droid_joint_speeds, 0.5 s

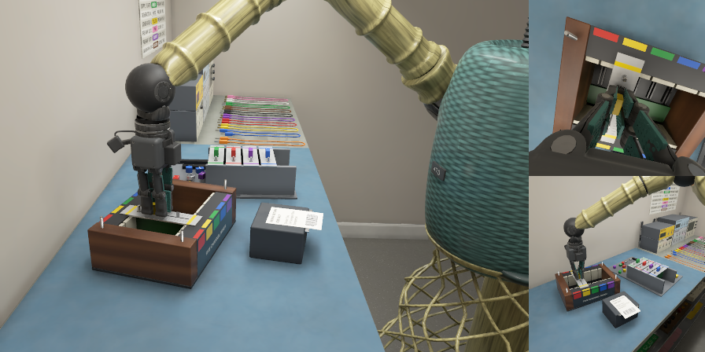R joints 130 -4 32 79 -25 -57 58, 821 90 115, 0 1 -100, -33 -94 -1, 11. Torso joints 573. Base. Camera 708 902 511, -11 -92 -38, -99 10 4

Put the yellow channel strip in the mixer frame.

[0.00, 0.00, -0.01, 0.00, 0.00, 0.01, 0.00, 1.00, -0.002, 0.000, 0.000, 0.000]
